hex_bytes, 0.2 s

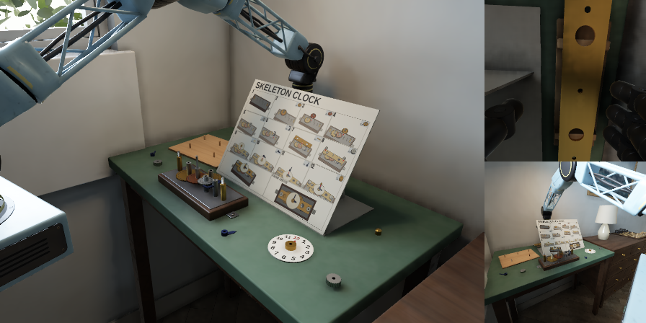R 173 436 1085, 1 100 0, 79 -1 61, 98, tips 0 -62 176, 30 60 178, 0 60 178, -30 60 178. Base. Camera 494, 0 40 92, 100 0 0

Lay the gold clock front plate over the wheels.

8028018767EC8038005A0800800800800800800800800800800800800800800800
